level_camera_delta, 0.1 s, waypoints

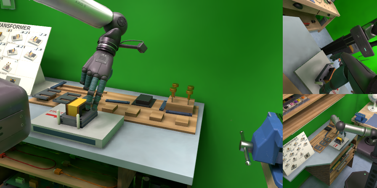R -118 258 646, -23 97 3, -6 2 -100, 96, tips 15 -10 124, 24 106 124, 7 107 125, -10 40 66, -21 39 59. Base. Camera 361, 2 34 94, 100 -6 0

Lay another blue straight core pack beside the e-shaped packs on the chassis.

R470490540502455497500t500498499i500500500m500501500l500500500 B499499500
